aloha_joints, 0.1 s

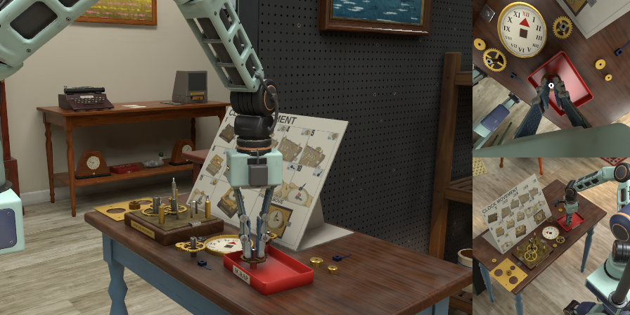R joints 47 49 43 106 -48 44 -42, 499 -116 50, 1 0 -100, 90 -43 1, 12. Torso joints 330. Base. Camera -32 -847 395, 55 81 -19, 83 -56 1
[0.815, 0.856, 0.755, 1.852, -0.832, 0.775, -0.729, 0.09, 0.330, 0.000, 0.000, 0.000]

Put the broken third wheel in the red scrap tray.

[0.815, 0.856, 0.755, 1.851, -0.832, 0.775, -0.729, 0.17, 0.330, 0.000, 0.000, 0.000]
